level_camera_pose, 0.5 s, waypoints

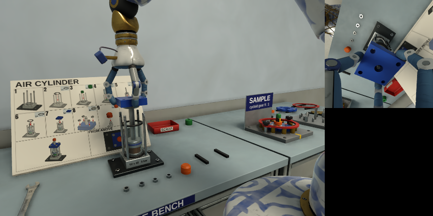R -94 76 518, 0 100 0, -43 0 90, 76, tips 0 -42 146, 42 23 147, -42 23 146. Base. Camera 1126, -1 20 98, 100 4 0
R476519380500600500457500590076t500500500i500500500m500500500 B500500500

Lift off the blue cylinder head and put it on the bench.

R470509376500600500457500590061t500514497i478490496m522489495
